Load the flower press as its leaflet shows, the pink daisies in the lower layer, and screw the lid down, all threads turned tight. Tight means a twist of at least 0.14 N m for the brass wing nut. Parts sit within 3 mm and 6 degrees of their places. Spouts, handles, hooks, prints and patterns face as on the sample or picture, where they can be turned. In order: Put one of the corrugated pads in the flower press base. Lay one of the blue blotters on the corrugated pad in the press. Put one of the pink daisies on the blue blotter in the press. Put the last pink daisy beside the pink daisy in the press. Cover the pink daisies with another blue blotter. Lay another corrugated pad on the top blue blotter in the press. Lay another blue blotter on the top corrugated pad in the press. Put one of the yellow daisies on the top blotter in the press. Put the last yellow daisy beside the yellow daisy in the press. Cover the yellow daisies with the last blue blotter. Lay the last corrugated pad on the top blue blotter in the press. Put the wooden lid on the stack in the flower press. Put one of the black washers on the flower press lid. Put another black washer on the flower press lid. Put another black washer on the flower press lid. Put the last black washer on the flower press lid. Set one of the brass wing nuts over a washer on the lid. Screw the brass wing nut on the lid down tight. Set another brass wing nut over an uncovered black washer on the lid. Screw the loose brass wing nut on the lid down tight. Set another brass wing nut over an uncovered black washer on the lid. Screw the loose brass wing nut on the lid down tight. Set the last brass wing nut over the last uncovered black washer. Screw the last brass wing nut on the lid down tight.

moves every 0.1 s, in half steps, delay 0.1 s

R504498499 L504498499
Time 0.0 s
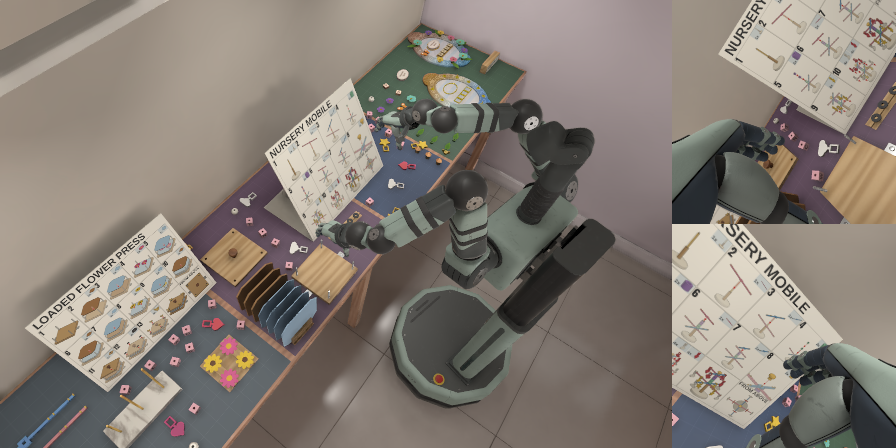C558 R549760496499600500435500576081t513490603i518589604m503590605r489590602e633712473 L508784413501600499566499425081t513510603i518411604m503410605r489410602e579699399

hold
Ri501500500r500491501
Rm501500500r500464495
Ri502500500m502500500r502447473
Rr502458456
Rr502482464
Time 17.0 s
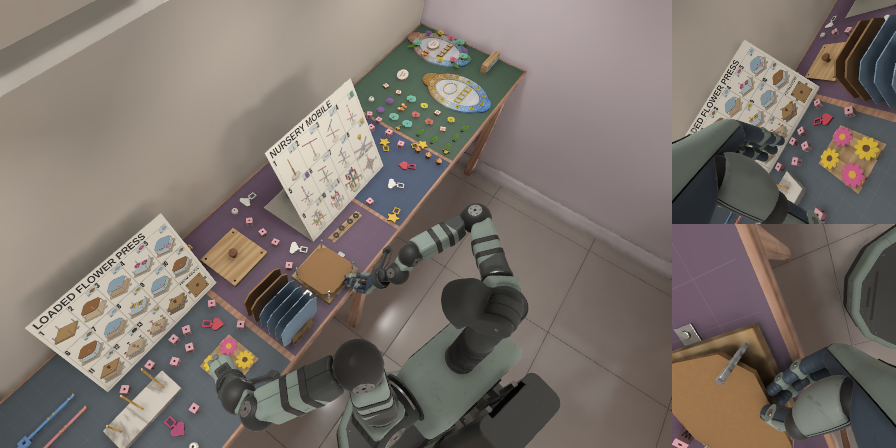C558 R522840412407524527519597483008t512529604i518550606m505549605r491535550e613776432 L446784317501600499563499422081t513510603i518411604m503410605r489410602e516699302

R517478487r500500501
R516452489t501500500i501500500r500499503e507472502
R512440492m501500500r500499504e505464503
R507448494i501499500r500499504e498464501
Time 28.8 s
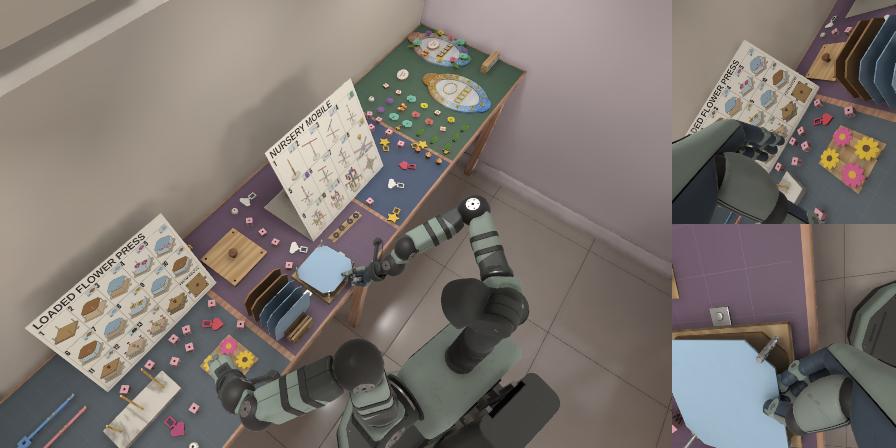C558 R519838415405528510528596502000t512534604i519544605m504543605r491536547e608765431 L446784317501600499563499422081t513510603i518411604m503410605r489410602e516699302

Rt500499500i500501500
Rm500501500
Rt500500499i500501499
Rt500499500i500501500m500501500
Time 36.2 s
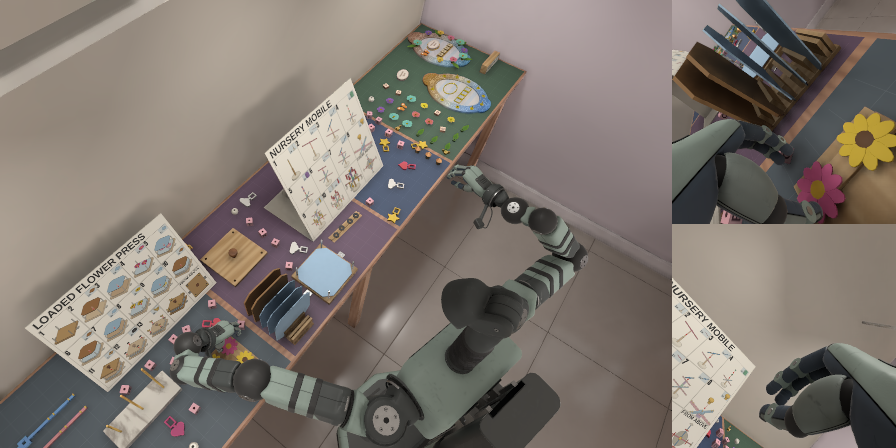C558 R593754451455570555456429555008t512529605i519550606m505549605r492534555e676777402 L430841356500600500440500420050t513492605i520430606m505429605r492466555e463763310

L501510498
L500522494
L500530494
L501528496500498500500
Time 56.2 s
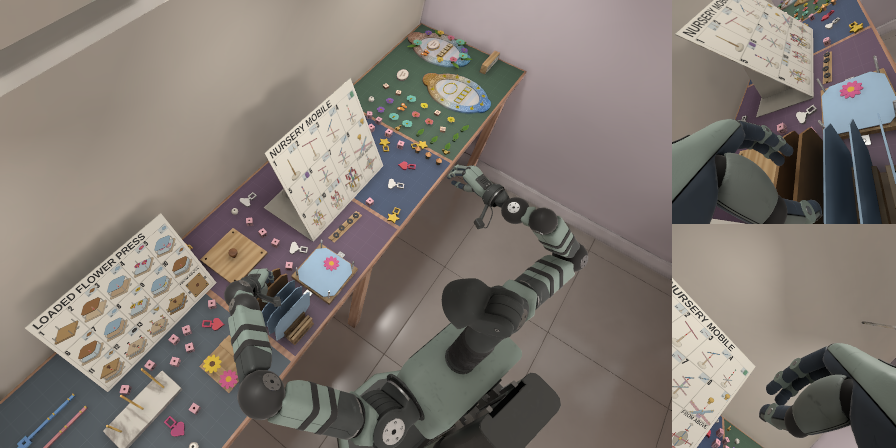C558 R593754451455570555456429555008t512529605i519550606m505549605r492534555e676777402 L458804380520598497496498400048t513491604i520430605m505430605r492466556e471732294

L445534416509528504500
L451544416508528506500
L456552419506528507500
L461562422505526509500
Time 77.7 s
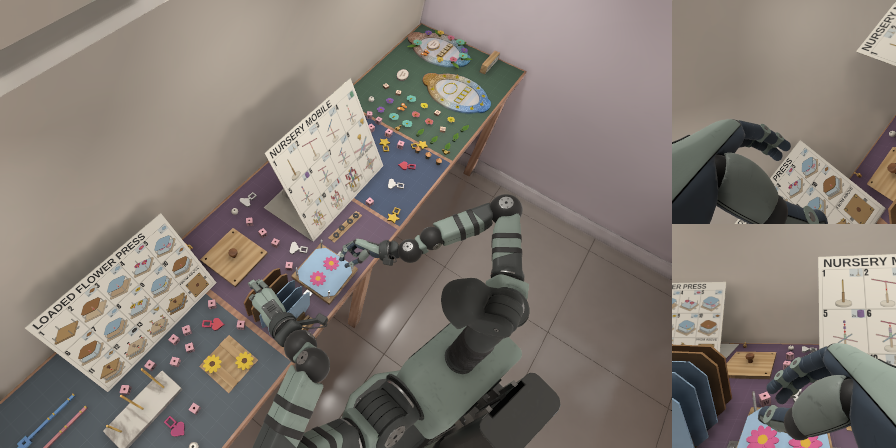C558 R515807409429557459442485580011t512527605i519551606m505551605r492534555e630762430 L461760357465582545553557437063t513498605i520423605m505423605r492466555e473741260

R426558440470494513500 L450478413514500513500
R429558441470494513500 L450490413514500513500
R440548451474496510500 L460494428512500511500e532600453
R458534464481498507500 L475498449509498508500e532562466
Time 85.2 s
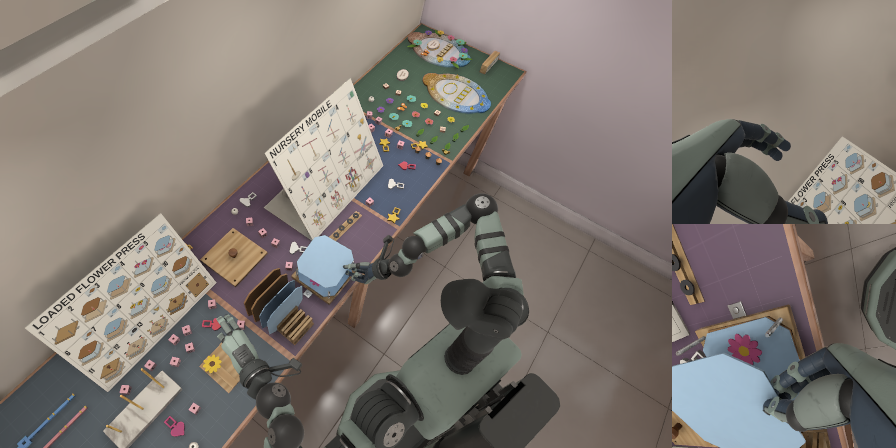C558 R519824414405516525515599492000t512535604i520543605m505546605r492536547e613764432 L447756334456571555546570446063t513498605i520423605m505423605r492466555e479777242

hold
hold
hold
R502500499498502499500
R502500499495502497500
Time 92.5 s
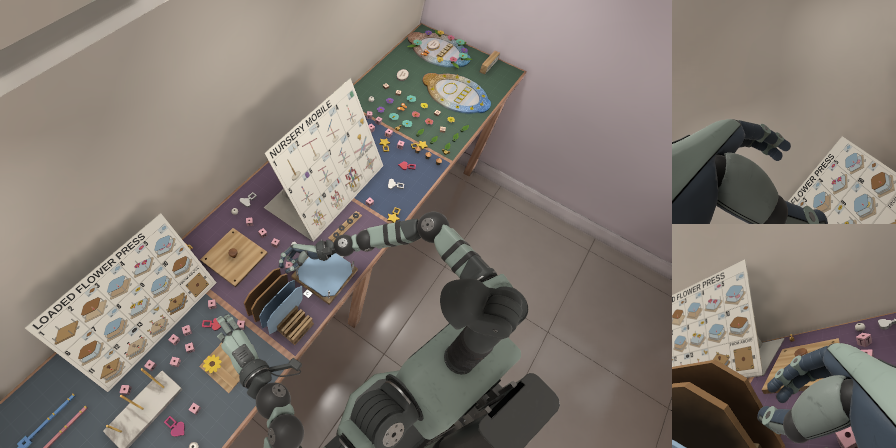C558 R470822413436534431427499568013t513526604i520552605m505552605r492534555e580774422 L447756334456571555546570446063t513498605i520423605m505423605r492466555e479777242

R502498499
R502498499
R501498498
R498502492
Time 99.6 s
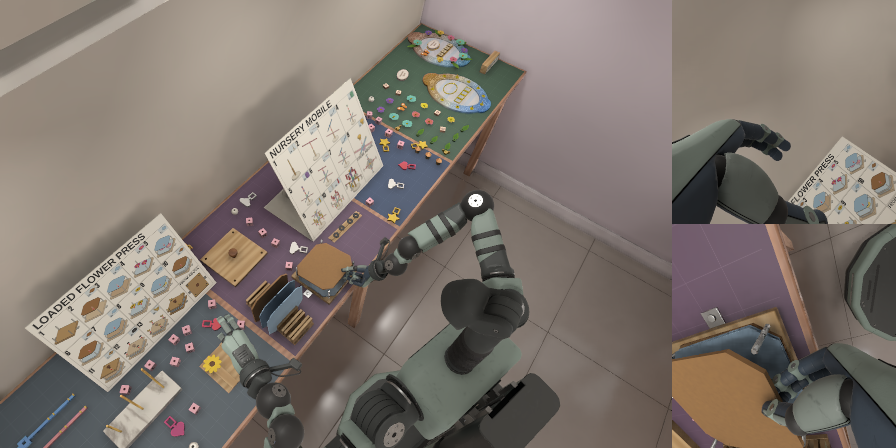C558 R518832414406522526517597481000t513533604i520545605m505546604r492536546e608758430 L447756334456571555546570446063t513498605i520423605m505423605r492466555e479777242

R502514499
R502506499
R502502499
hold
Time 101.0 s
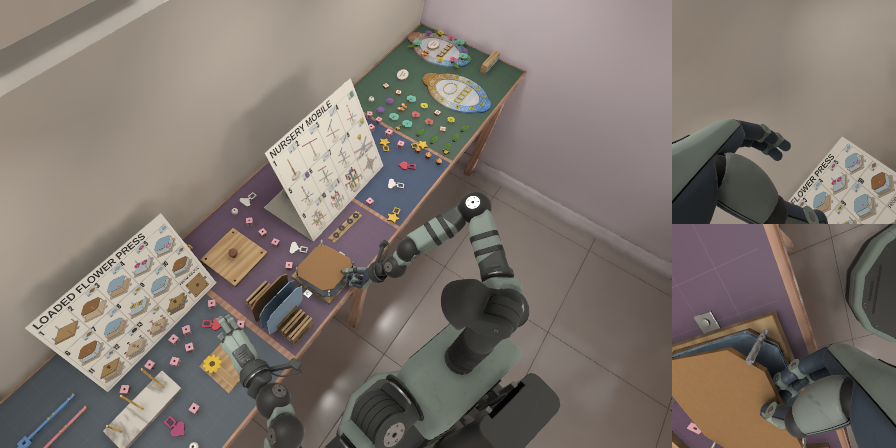C558 R518835414406522526517597481005t513530604i520547606m505548605r492536546e608761431 L447756334456571555546570446063t513498605i520423605m505423605r492466555e479777242

R512500492i500501500r500499501e507510502
R516502489
R518504491i500501500r500499502
R518506491r500500503
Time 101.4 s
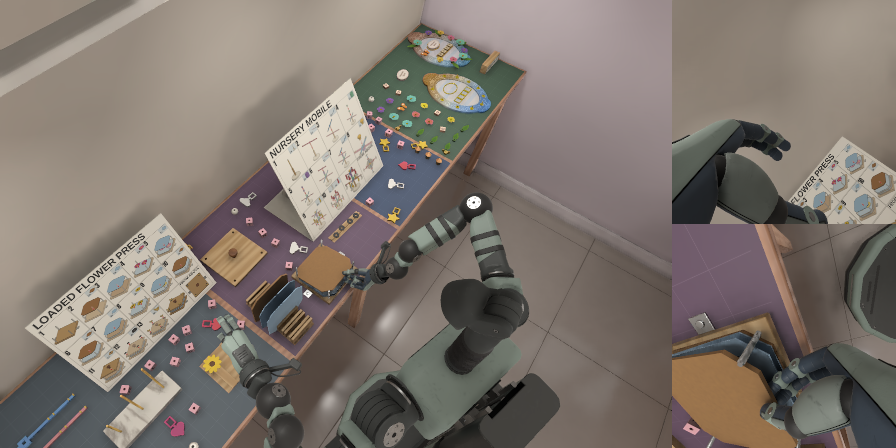C558 R520835413406522526517597481006t513530604i520548606m505549605r492535547e609762431 L447756334456571555546570446063t513498605i520423605m505423605r492466555e479777242

R518502489r500500502
R519490486
R518464489r500499502
R514442492t500499500m500501500r500499504
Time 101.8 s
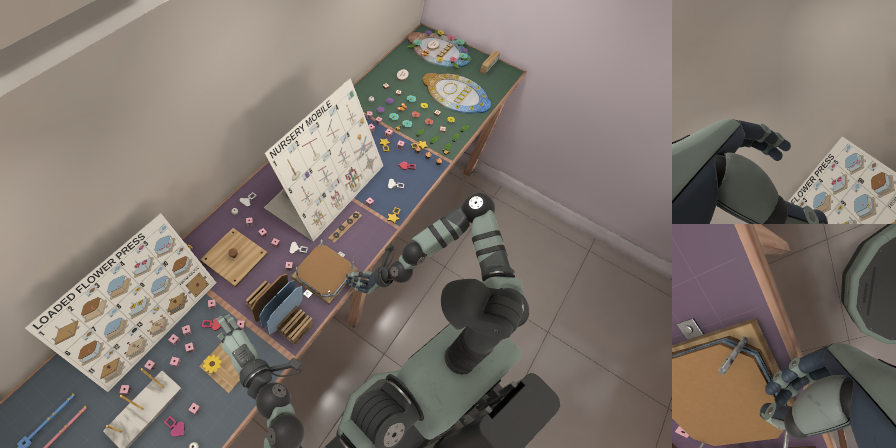C558 R523836411406522526517597481006t513530604i520549606m505549605r492535549e611762431 L447756334456571555546570446063t513498605i520423605m505423605r492466555e479777242

R510444493r500499504
R507456496i500501500r500500504
R504476499
R502492499
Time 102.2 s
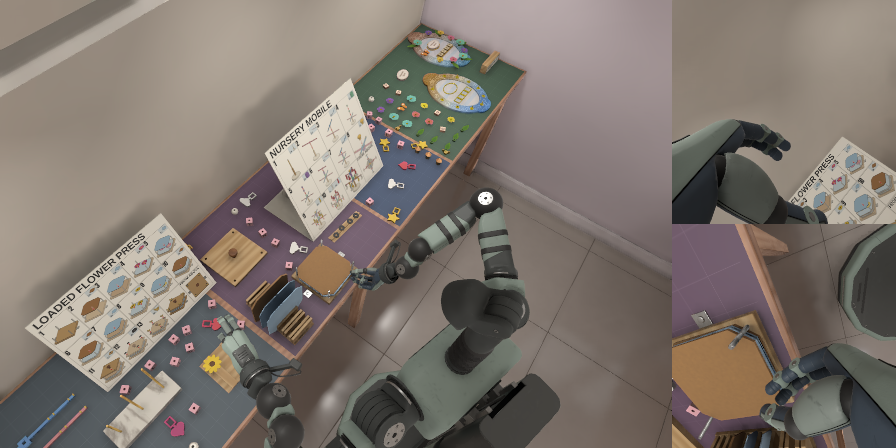C558 R525825409406522526517597481008t512529604i520549606m505550605r492534554e614754430 L448756334456571555546570446063t513498605i520423605m505423605r492466555e479777242

hold
hold
R498498499507494502500t500498501i500502500m500502501
R491498496516488504500
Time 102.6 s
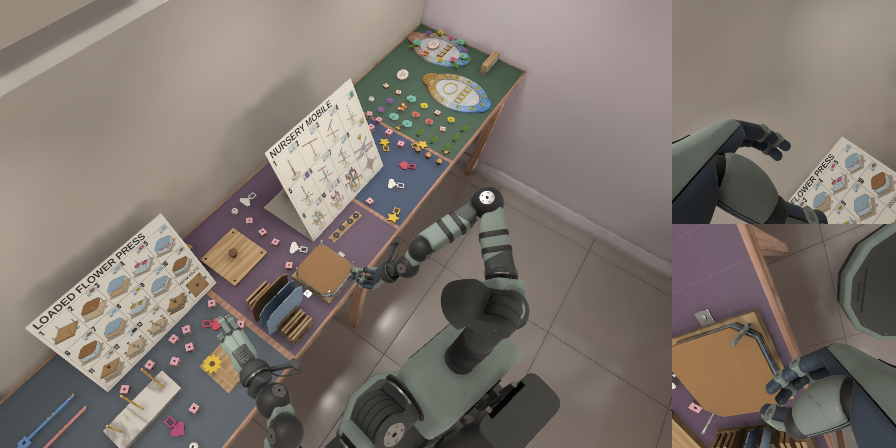C558 R525824409406522526517597481008t512529604i520550606m505550605r492534555e614753430 L447756334456571555546570446063t513498605i520423605m505423605r492466555e479777242

R484500494528482504500t500499500m500501500
R477500492537476506500
R471500492542472507500
R471500492543470506500
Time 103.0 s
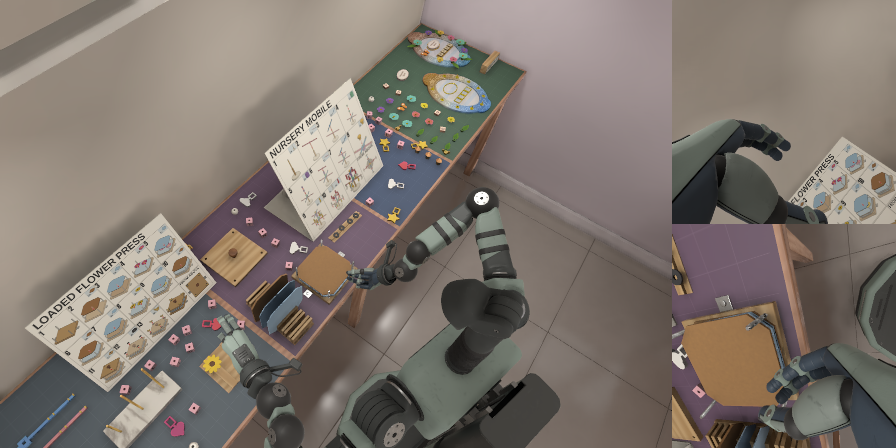C558 R521824408403515517516599502011t512528605i520552606m505551605r492534555e610754430 L447756334456571555546570446063t513498605i520423605m505423605r492466555e479777242

R472500491543470506500
R473498493542470509500
R471498494542470509500
R471498494544470508500
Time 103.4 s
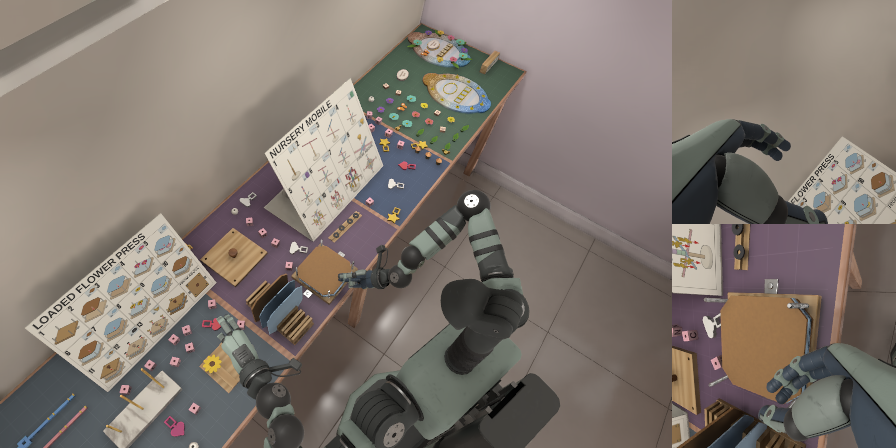C558 R514824406400508499507593535011t512528604i520552606m505551605r492534555e605758430 L447756334456571555546570446063t513498605i520423605m505423605r492466555e479777242

R471498492545470506500
R471496492543470506500
R471496492544470508500
R471498492544470508500
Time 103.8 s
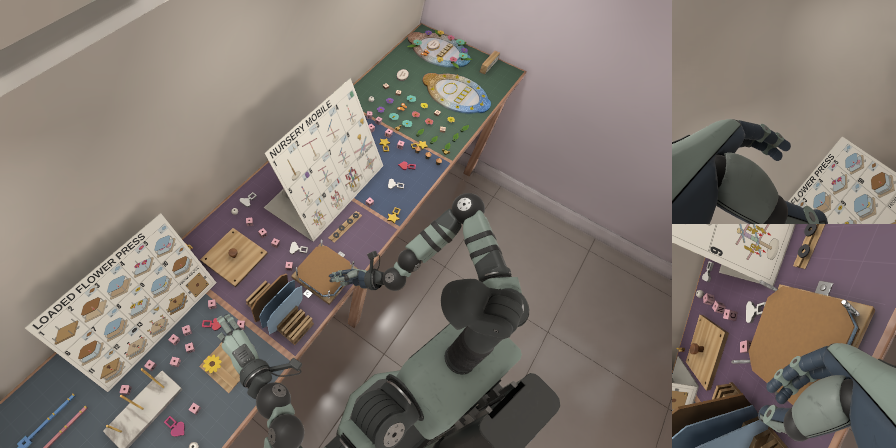C558 R508823404402507479492577563011t512528604i520552606m505551605r492534555e602762430 L447756334456571555546570446063t513498605i520423605m505423605r492466555e479777242

R471498492543470506500e480514497
R468496490543470506500
R471496492544470508500
R471496492544470508500
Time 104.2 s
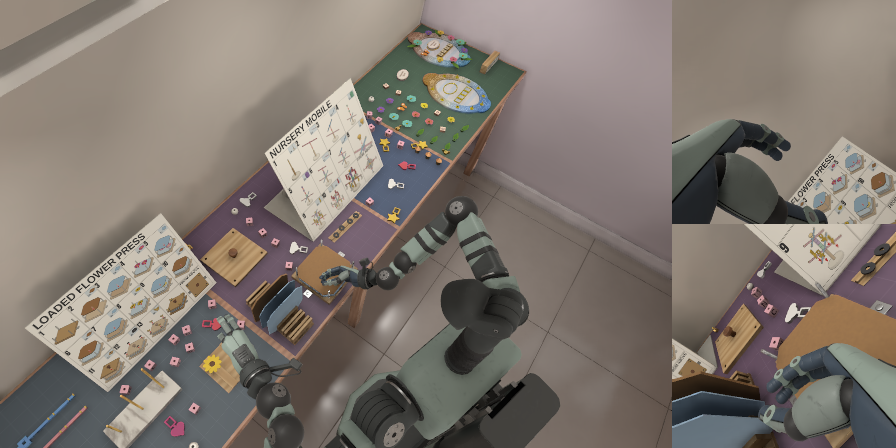C558 R502823402407511464476557579011t512528604i520552606m505551605r492534555e598764429 L447756334456571555546570446063t513498605i520423605m505423605r492466555e479777242

R471496492543470506500
R468494490543470506500
R468494490543470506500
R471496492542472507500
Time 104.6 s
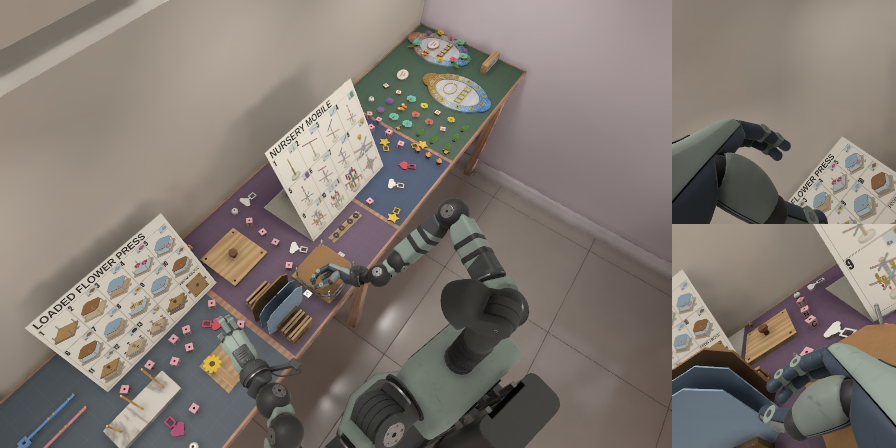C558 R494823399418523448453524585011t512528604i520552606m505551605r492534555e592764427 L447756334456571555546570446063t513498605i520423605m505423605r492466555e479777242

R479494493531478506500
R488496495520486505500
R495498497511492503500
hold
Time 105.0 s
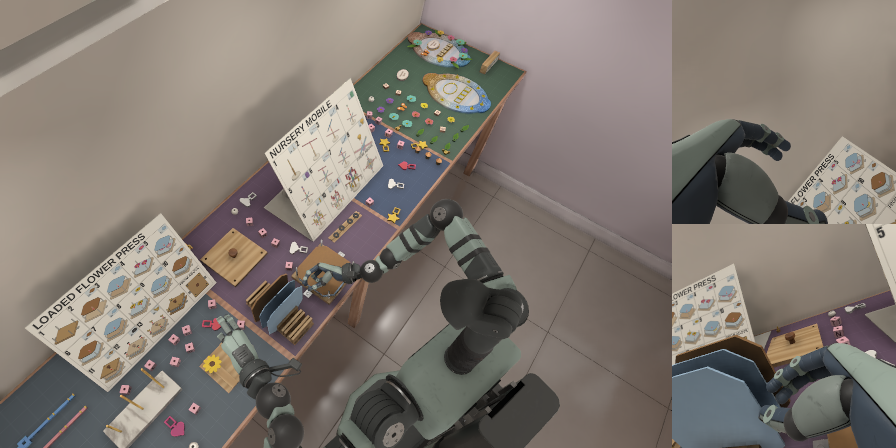C558 R489822398426533442439502579011t512528604i520552606m505551605r492534555e587763425 L447756334456571555546570446063t513498605i520423605m505423605r492466555e479777242

hold
hold
R499500498500498500500
R497500497501494502500
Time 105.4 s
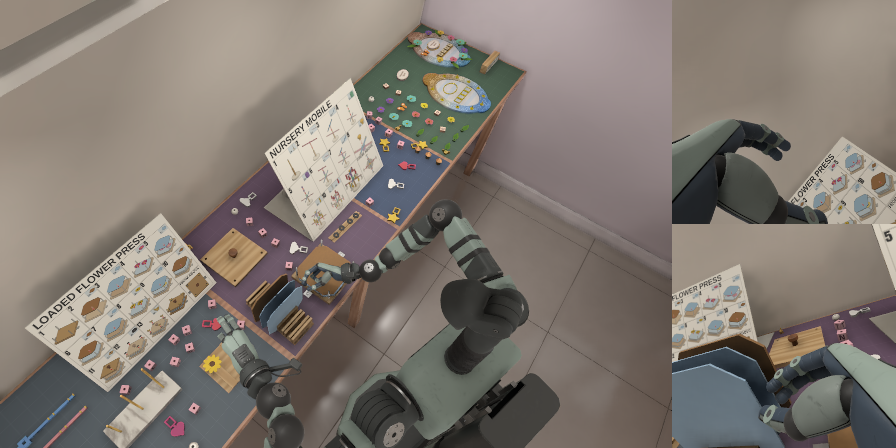C558 R489823398426534441438501578011t512528604i520552606m505551605r492534555e586763425 L447756334456571555546570446063t513498605i520423605m505423605r492466555e479777242

R492504494503490503500
R489506491503490503500
R487506485501492502500
R487506483
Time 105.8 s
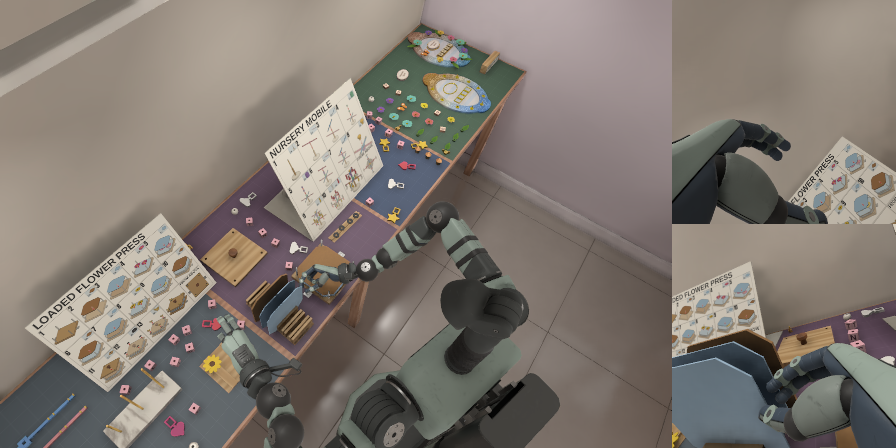C558 R486824396430534437433498574011t512528604i520552606m505551605r492534555e585764424 L447756334456571555546570446063t513498605i520423605m505423605r492466555e479777242

R490504486
R495502491
R500500494
hold
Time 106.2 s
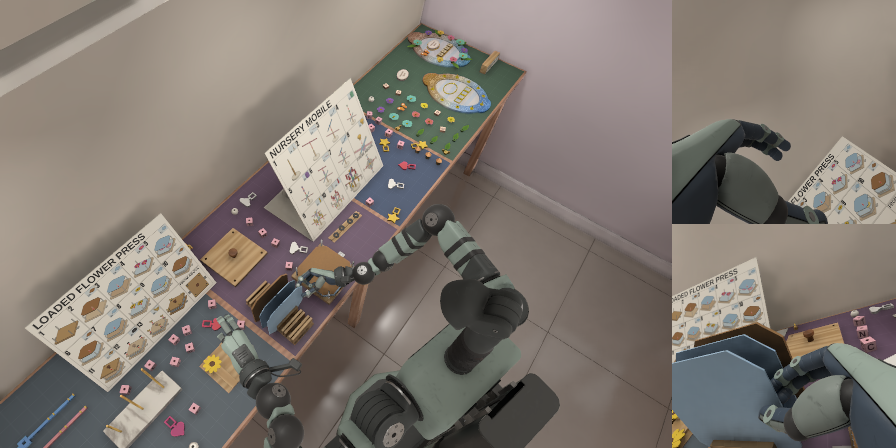C558 R484825393431534436432499573011t512528604i520552606m505551605r492534555e582766423 L447756334456571555546570446063t513498605i520423605m505423605r492466555e479777242

R502498499
hold
Rt500502500i500497500m500499500
Rt500505500i500494500m500496500
Rm500496500
Rt500505500i499494500m500495500
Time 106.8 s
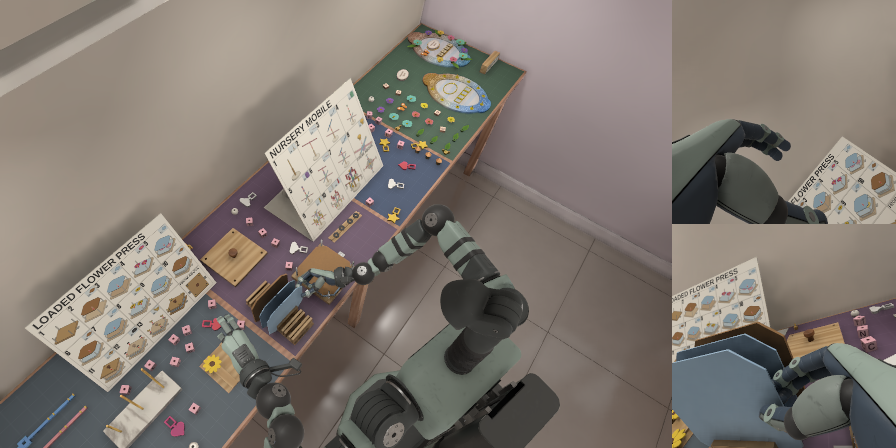C558 R484825393431534436432499573007t512529604i520549606m505550605r492534555e582766423 L447756334456571555546570446063t513498605i520423605m505423605r492466555e479777242

Rt500505500i499495500m500495500
Rt500505500m500495500
Rt501504498i499496498m500499499
Rt501512495i499493497m499496497r500500498
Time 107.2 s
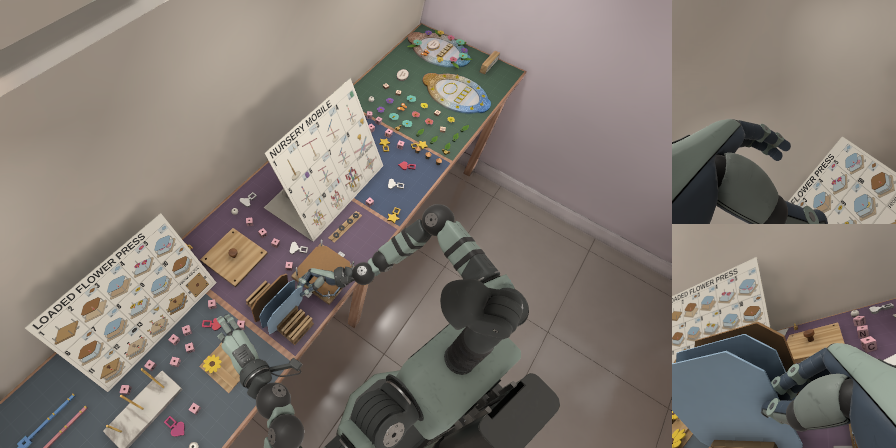C558 R484825393430534436432499573000t512533605i520544606m506545606r492534555e582766423 L447756334456571555546570446063t513498605i520423605m505423605r492466555e479777242

Rt502519491i498491496m499492495
Rt503520491i497491496r500500498
R502496499i497490496m499491496r500500498
R502486499r500500498
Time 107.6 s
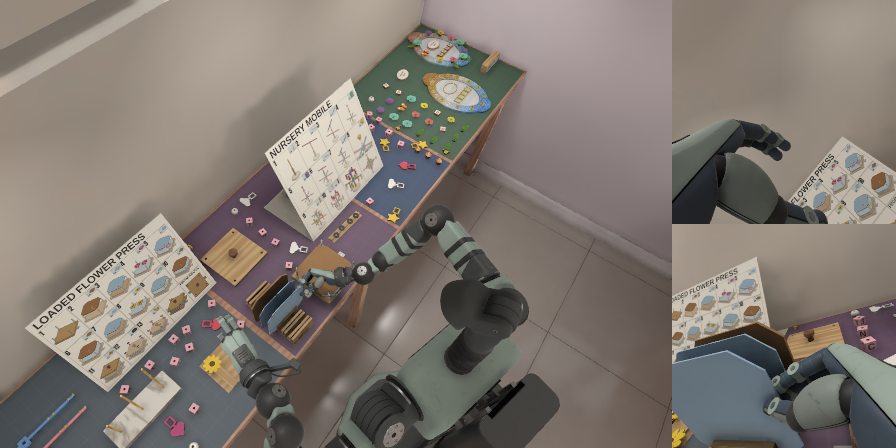C558 R484825393431534436432499573000t512535604i520544606m505545605r492534553e582766423 L447756334456571555546570446063t513498605i520423605m505423605r492466555e479777242

R504470501m499491495r500500498
R507448504r500500498
R513430511
R524418526r500500498
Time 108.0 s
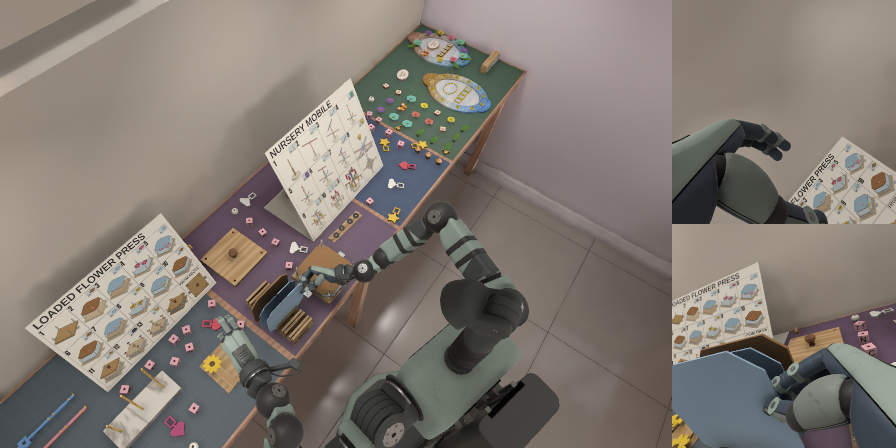C558 R484819394430533436432498573000t512535604i520543606m504545605r492534551e583761423 L447756334456571555546570446063t513498605i520423605m505423605r492466555e479777242

R537412541
R544408550r500501498
R546410551
R545422547496504499500
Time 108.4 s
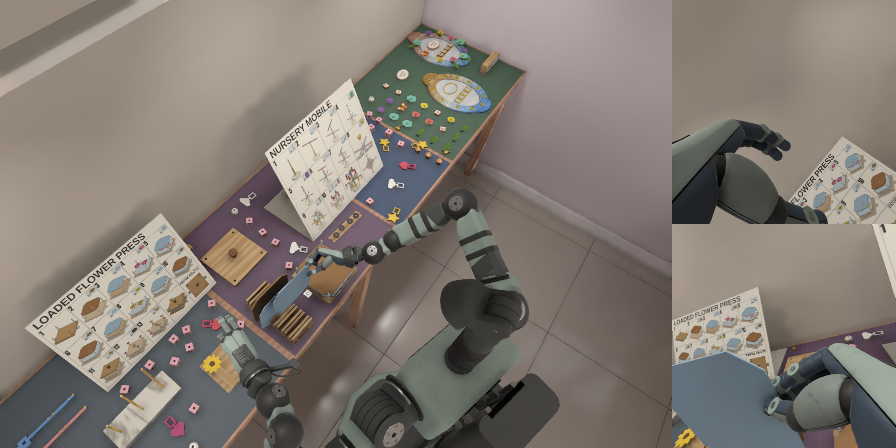C558 R491801401430533437432498574000t512535604i520543606m504544605r492534549e595746425 L447756334456571555546570446063t513498605i520423605m505423605r492466555e479777242

R541440540487508498500t502519492r500501499
R537470529478514496500
R535498519469522494500e540504507
R532518510463528494500
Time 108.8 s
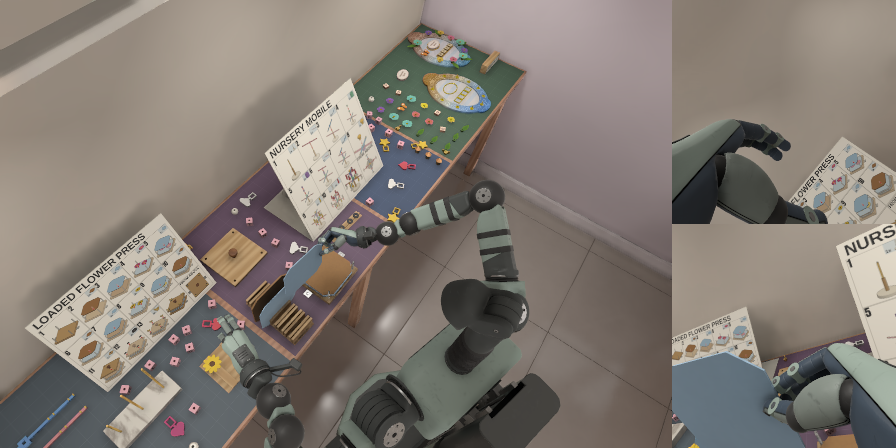C558 R499788410427529438437506577000t512534604i520543606m504544605r492536547e609738424 L448756334456571555546570446063t513498605i520423605m505423605r492466555e479777242

R530530504458530493500
R530534502457530494500
R530534502457532494500
R531534499456532492500i497489495
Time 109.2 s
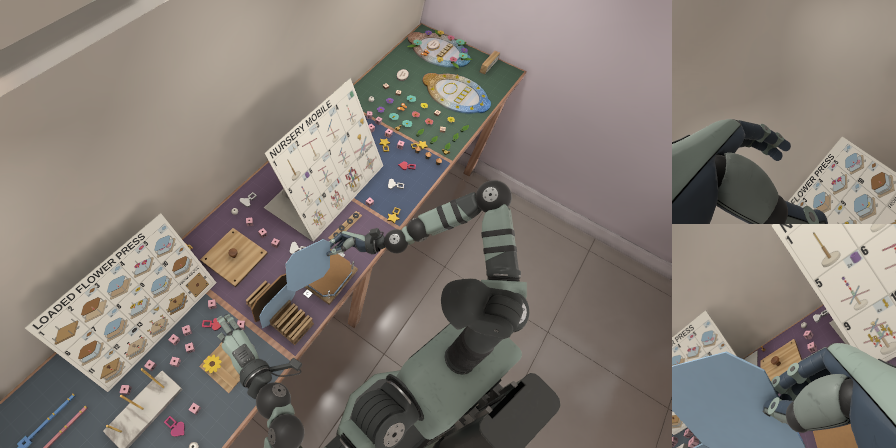C558 R505793412416515448455533583000t512534604i520543606m504544605r492536547e614741426 L447756334456571555546570446063t513498605i520423605m505423605r492466555e479777242

R531534499456532492500
R529532500457532494500
R527532500457530494500
R527532500456530492500
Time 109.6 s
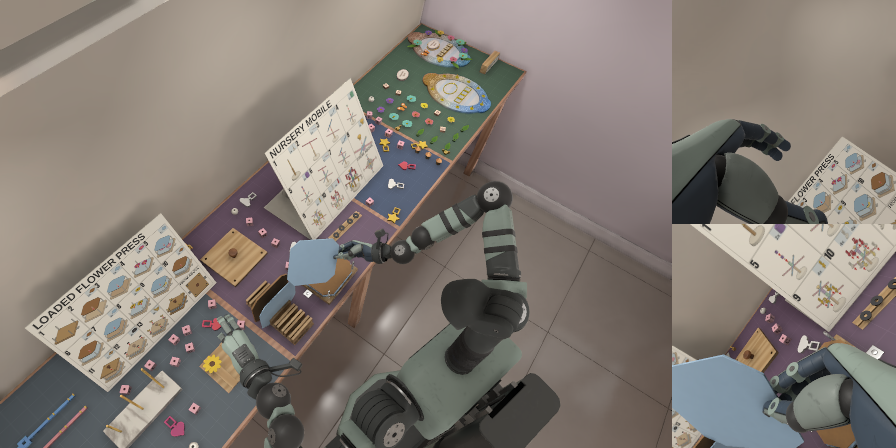C558 R510800412406506466476561575000t512534604i522542605m504544605r492536547e615742427 L448756334456571555546570446063t513498605i520423605m505423605r492466555e479777242

R527532500456532492500
R527532499456532492500
R523532500457532494500
R520534498457532494500
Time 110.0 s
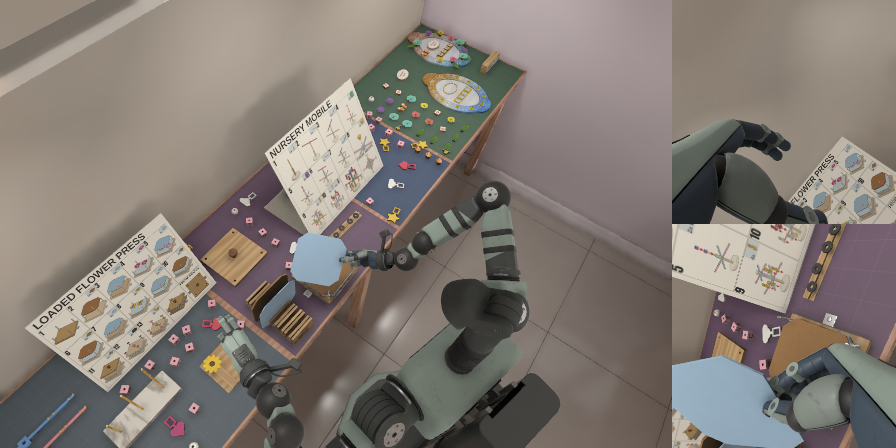C558 R515807413401503484493581558000t512534604i522541605m504544605r492536547e613741426 L447756334456571555546570446063t513498605i520423605m505423605r492466555e479777242

R516536497454532492500
R512536499454532492500
R510536499456532492500
R508536498457532494500
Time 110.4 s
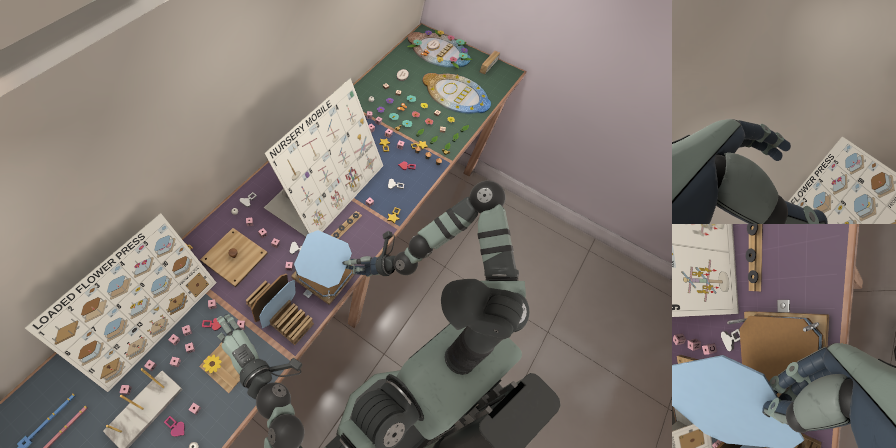C558 R518816413401507508509597524000t512534604i522541605m504545605r492536547e608741425 L447756334456571555546570446063t513498605i520423605m505423605r492466555e479777242

R503534497458530493500
R501528498465524495500
R501520498476516497500t504520491i495490495
R502510499489508497500
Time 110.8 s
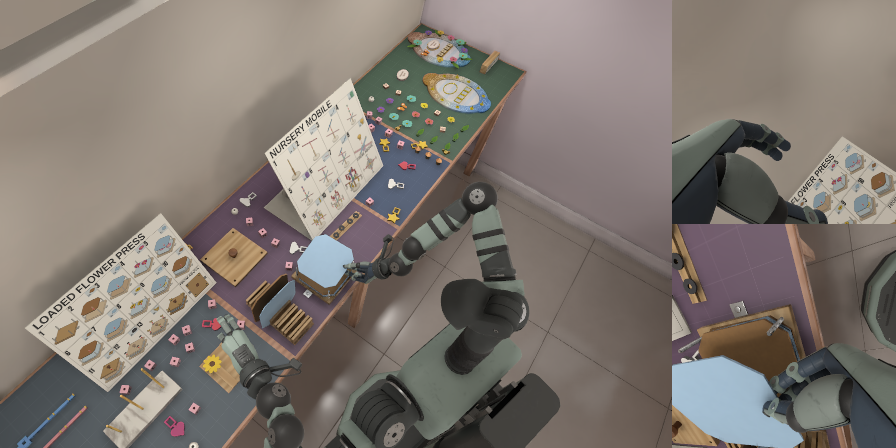C558 R519823414405517525515599493000t512534604i522541605m504544605r492536547e604742425 L447756334456571555546570446063t513498605i520423605m505423605r492466555e479777242

R504502499
hold
hold
R502498499498500501500
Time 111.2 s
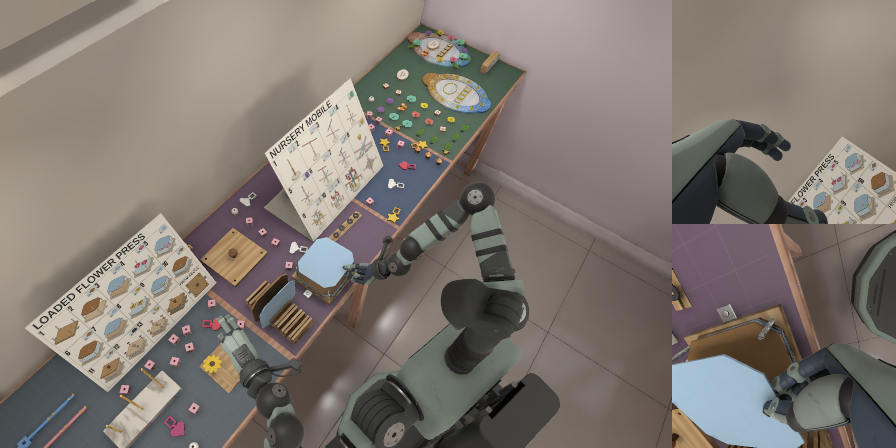C558 R519825414406519527516598487000t512534604i520542605m504544605r492536547e603743425 L447756334456571555546570446063t513498605i520423605m505423605r492466555e479777242

R501498502494500500500
R501498502489502499500
R501498502487502499500
R501504502487500499500
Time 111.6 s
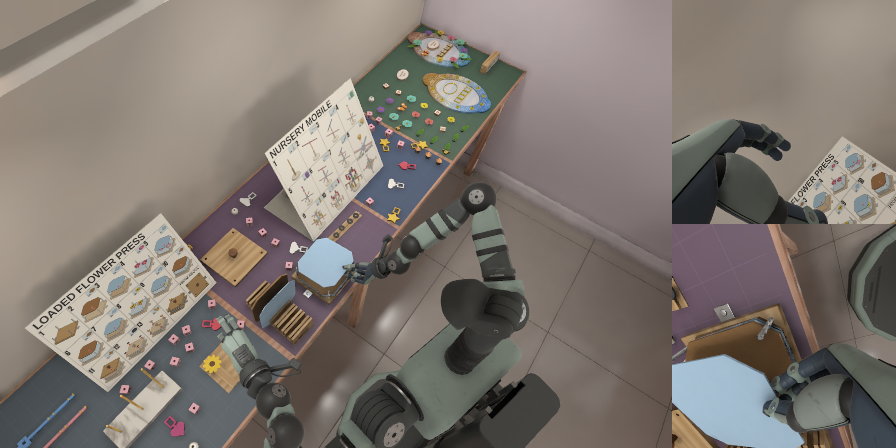C558 R519825414406521527517597483000t512534604i520542605m504544605r492536547e604743426 L447756334456571555546570446063t513498605i520423605m505423605r492466555e479777242

R501510502487500499500
R502520501491500498500
R502526501496500499500
R502530499
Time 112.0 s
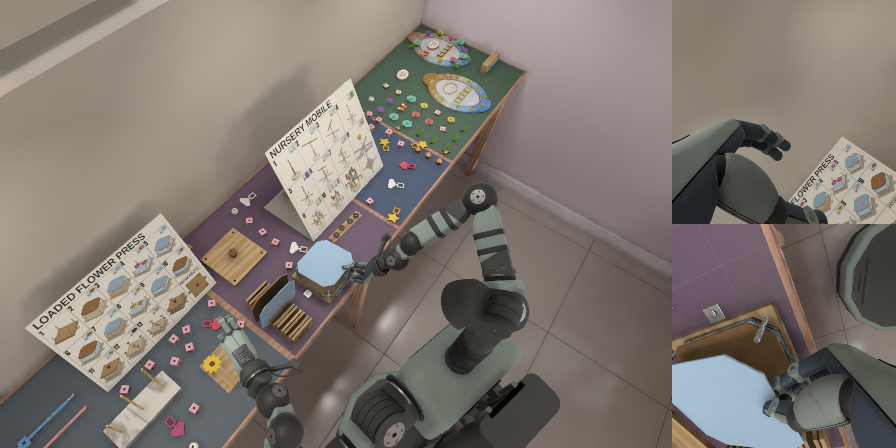C558 R519827414406524526517595475000t512534604i520542605m504544605r492536547e606745427 L448756334456571555546570446063t513498605i520423605m505423605r492466555e479777242

R500528500
R502522499
R502514499
hold
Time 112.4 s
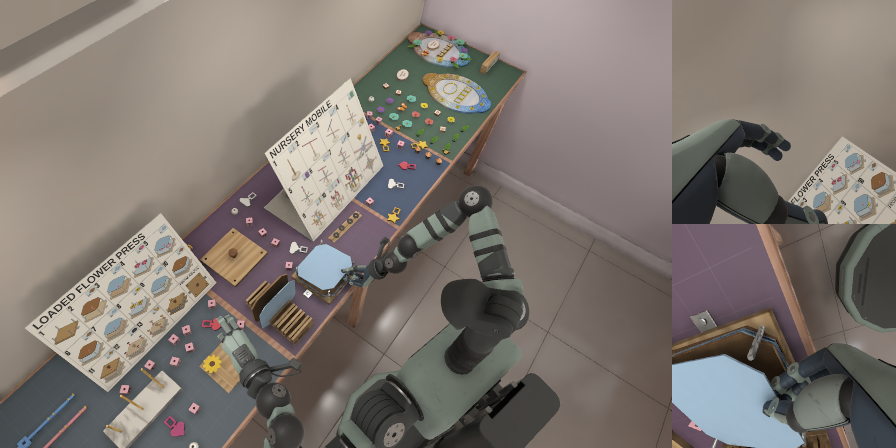C558 R518833414406524525517595474000t512534604i520542605m504544605r492536547e604749428 L447756334456571555546570446063t513498605i520423605m505423605r492466555e479777242

hold
hold
Rt502511496i498495498m500495498
Rt499500500i500499500m500499500
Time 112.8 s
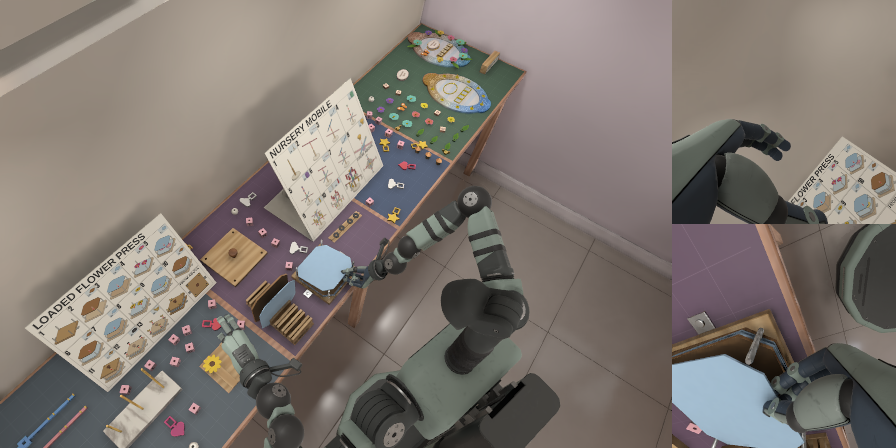C558 R518834414406524525517595474000t512534604i520542605m504544605r492536547e603750428 L447756334456571555546570446063t513498605i520423605m505423605r492466555e479777242

Rt500499500i500501500m500501500
hold
Rt501500499i500501499m500501499
Rt501500500i500501500m500501500
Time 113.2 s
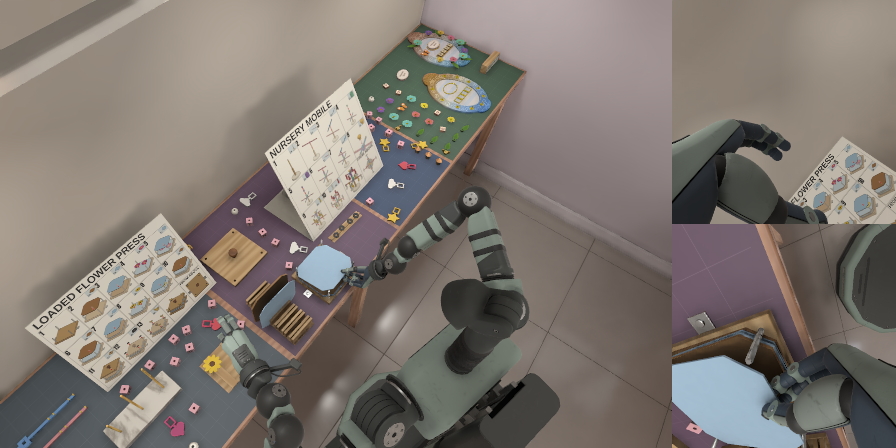C558 R518834414406524525517595474000t511532605i520544605m504546605r492536547e603750428 L447756334456571555546570446063t513498605i520423605m505423605r492466555e479777242

Rt500497500i500504500m500504500
Rt500497500
Ri500504500m500502500r500499502
Rt501499500m501500500r500499504
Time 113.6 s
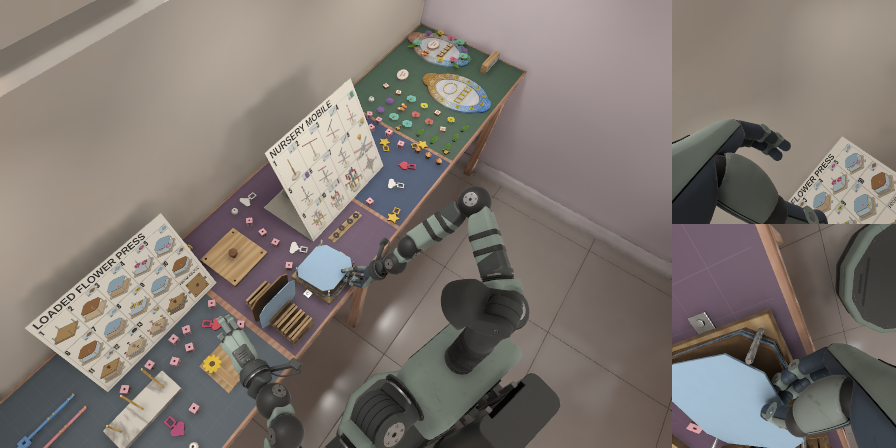C558 R518834414406524525517595474006t511530605i520547605m504549605r492536547e603750428 L447756334456571555546570446063t513498605i520423605m505423605r492466555e479777242

R504500499t501500500i500502500r500499504
R508500498m501500500r500499505
R511500495r500499504
R514500492
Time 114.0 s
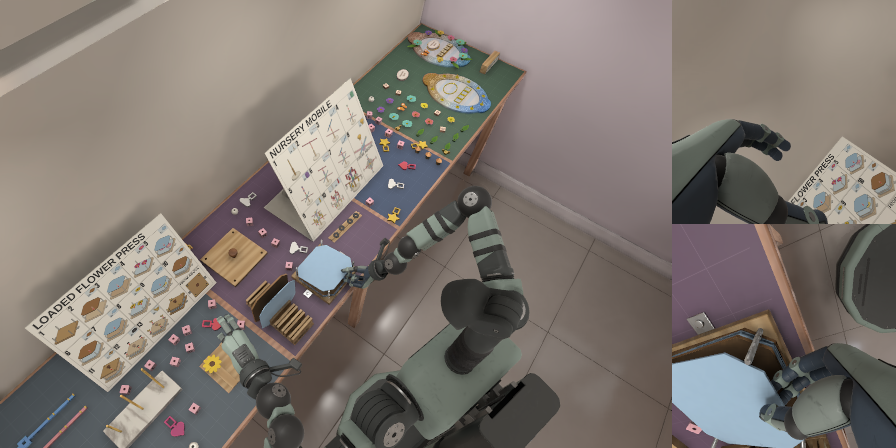C558 R519834414406524525517595474008t512529604i520549605m505549605r492534552e604750428 L447756334456571555546570446063t513498605i520423605m505423605r492466555e479777242

R516504489r500500502
R516506489
R518504489
R519498488
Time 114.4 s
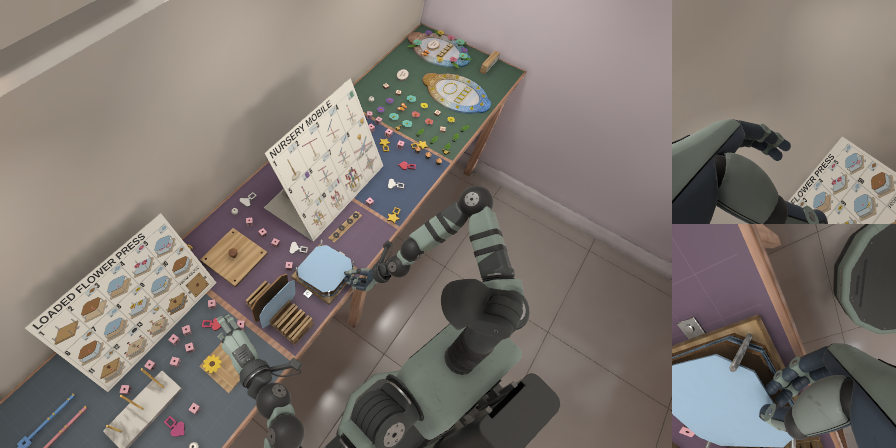C558 R521835412406524525517595474008t512529604i520550605m505549605r492534555e605751428 L447756334456571555546570446063t513498605i520423605m505423605r492466555e479777242

R518478489
R516452489
R512440492
R510448493
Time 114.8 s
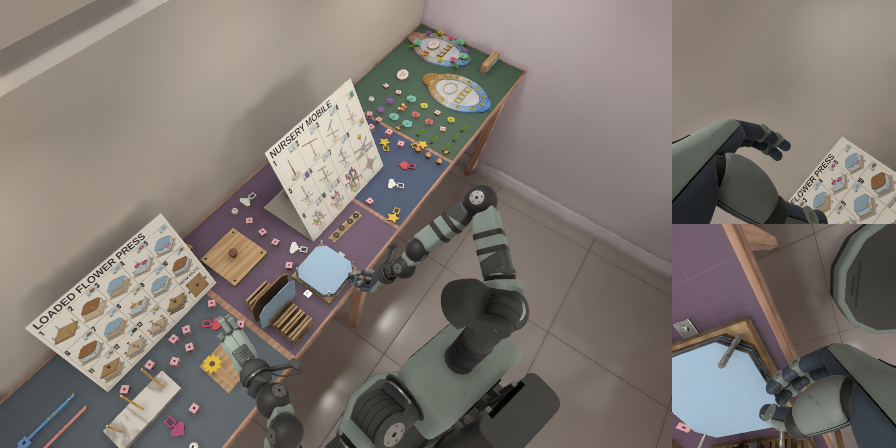C558 R525830410406524525517595474008t512529604i520550605m505549605r492534556e608747428 L447756334456571555546570446063t513498605i520423605m505423605r492466555e479777242

R507466496
hold
R501496502
hold
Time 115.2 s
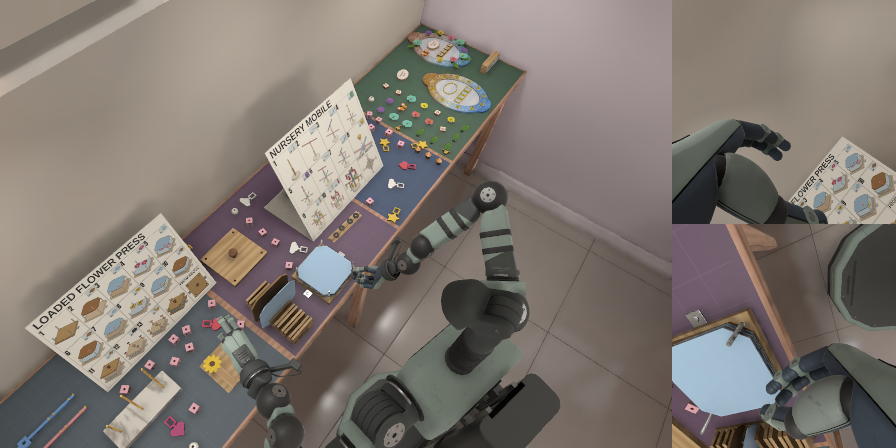C558 R526823409406524525517595474008t512529604i520550605m505549605r492534556e611741426 L448756334456571555546570446063t513498605i520423605m505423605r492466555e479777242

hold
R510498505506496500500 L502514501496508499500t500497500i500503500m500503500
R517498516517490501500 L501536504490516501500t500496500i500505500m500505500
R527500530527484500500 L496562507482528501500t500496500i500505500m500505500
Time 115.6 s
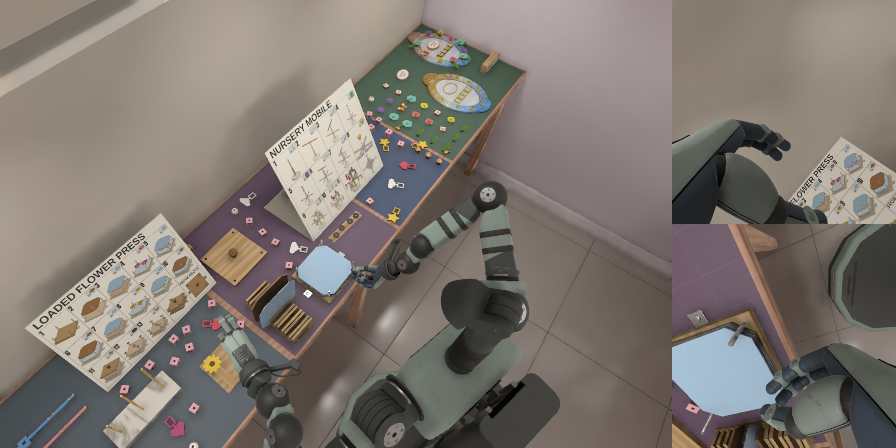C558 R526823409406524525518595476008t512529604i520550605m505549605r492534556e611741426 L447758334457572555545569444062t513498605i520423605m505423605r492466555e480778241

R536500539537478500500 L495584510475538499500t500496500i500504500m500504500
R540498545544476500500 L493596512471542500500t500493500i500504500m500503499
R541496547546476499500e566524506 L494598514471544500500t500500499i500501500m500501500
R541498547548476499500e568530503 L494600514471544500500t500498500i500501500m500502500
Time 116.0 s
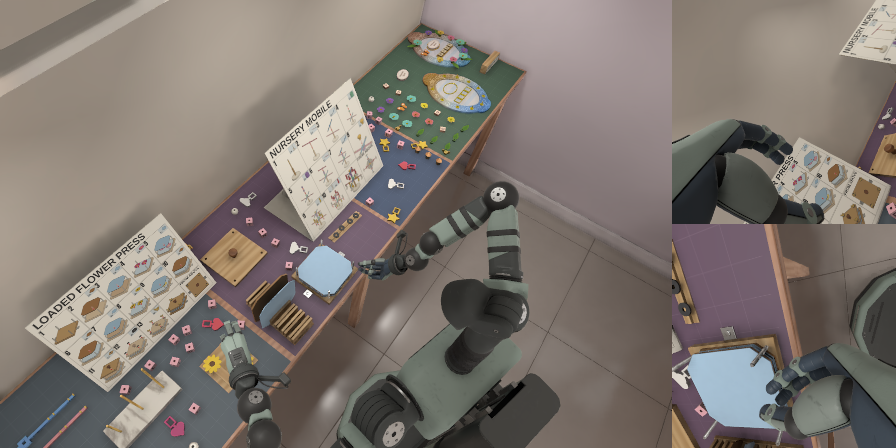C558 R532823417403519516519598503008t512529604i520550605m505549605r492534556e621743427 L446775336471581551529558424051t513492605i520429605m505429605r492466555e483784239

R541498547548478499500 L494600514471544500500t500501500i500499500m500500501
R541496547548480499500 L494600514471544500500
R542494546549482496500 L494598514471544500500m500499500
R542492546549482496500 L494598514469542501500
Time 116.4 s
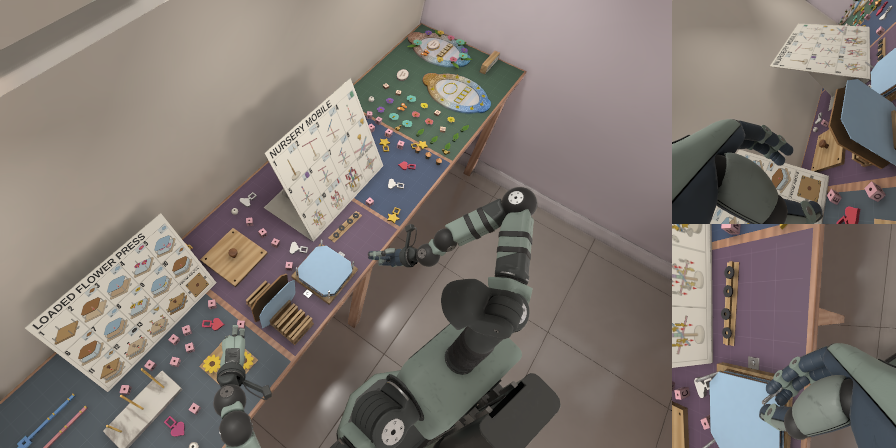C558 R541822426401516507517590539008t512529604i520550605m505549605r492534556e636749426 L445797339487591539501540408050t513492604i520430605m505429606r492466555e480780241

R541488547549484496500 L494598514471542502500
R542484546550484494500 L494600516471544500500
R542480544550486492500 L494600516471544500500
R542476544550486492500 L494600516471542500500
